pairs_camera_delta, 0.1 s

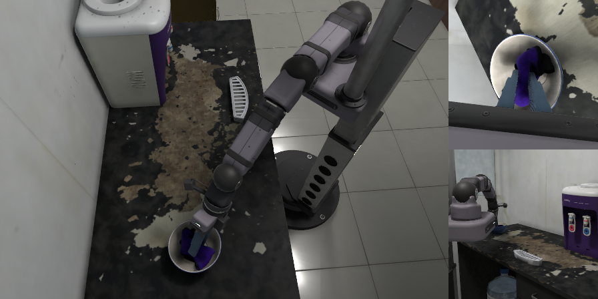R -80 281 926, -32 78 53, 50 -33 80, 21. Camera 989, 0 -51 -86

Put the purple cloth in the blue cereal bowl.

position x=+0 y=+2 z=+3 rotation rx=-0.2 ry=+0.0 rz=+0.1 grip=+24
